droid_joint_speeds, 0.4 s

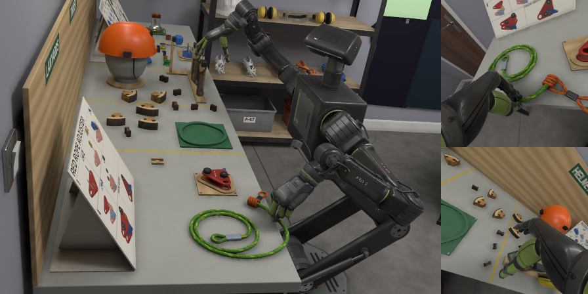R joints 123 67 -74 113 -89 104 -130, 394 -304 1081, 0 1 -100, 100 -9 0, 96, tips 15 -12 123, 21 106 124, 4 106 125, -13 107 122, -28 104 102. L joints 133 118 -107 126 74 -83 38, 320 483 876, 8 -18 -98, -89 -45 1, 3, tips 14 -32 126, 24 -48 125, 6 -51 126, -10 -43 56, -22 -41 51. Torso joints 259. Base. Camera 782 1623 1659, -21 -87 -44, -98 18 12

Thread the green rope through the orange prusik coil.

[0.00, 0.00, 0.00, 0.00, 0.00, 0.00, 0.00, 0.00, 0.000, 0.000, 0.000, 0.000, 0.000, 0.000, 0.000, 0.000, 0.000, 0.000, 0.000, 0.000, 0.000, 0.000, 0.000, -0.01, -0.03, -0.02, 0.05, -0.05, -0.01, 0.14, 1.00, 0.000, 0.000, 0.000, 0.000, 0.000, 0.000, 0.000, 0.000, 0.000, 0.000, 0.000, 0.000, 0.000, 0.000, 0.000, 0.000, 0.000, 0.000, 0.000]
